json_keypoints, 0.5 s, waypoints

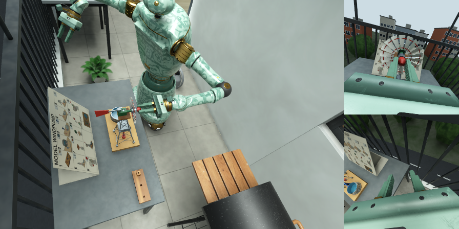R 599 -233 318, 69 18 -70, 25 -97 0, 43. L 547 374 306, 90 -44 0, -44 -90 0, 20. Base. Camera 929 761 1144, -49 -27 -83, -71 68 20
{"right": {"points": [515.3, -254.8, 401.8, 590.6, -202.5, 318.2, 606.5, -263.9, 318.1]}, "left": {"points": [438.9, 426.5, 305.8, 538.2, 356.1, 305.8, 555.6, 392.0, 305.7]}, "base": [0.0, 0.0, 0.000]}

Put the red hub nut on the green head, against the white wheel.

{"right": {"points": [515.4, -255.0, 401.7, 590.7, -202.8, 318.1, 606.5, -264.2, 318.0]}, "left": {"points": [440.6, 424.9, 305.1, 544.2, 363.5, 305.2, 553.0, 381.5, 305.2]}}
